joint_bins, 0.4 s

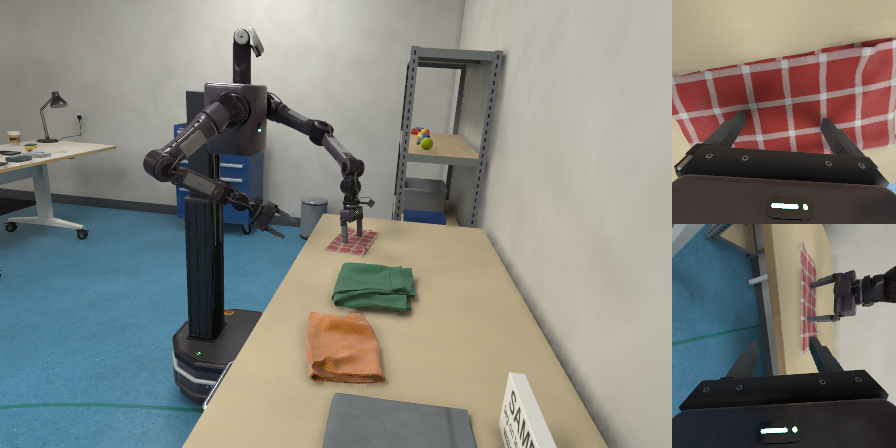R joints -45 40 -43 122 41 -5 -73, 282 -128 850, 85 21 -49, 50 -1 87, 72. L joints 71 -5 -102 48 -63 -10 119, 540 -54 815, 12 -5 -99, -40 -92 0, 110. Torso joints 796. Base. Camera 668 -1842 1417, -11 95 -29, 99 13 6

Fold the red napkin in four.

128 128 128 128 128 128 128 166 130 132 125 136 130 130 116 254 128 128 128 128
